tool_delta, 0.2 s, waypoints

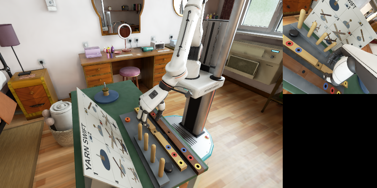R 53 507 552, 2 99 16, -89 9 -44, 41, tips 22 35 176, 34 98 178, 9 98 178, -14 57 94, -30 55 85. Base. Camera 577, 0 53 85, 100 0 0

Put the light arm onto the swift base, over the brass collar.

R500501506t500500500i500499501m500500500r500500500l500500500 B500500500
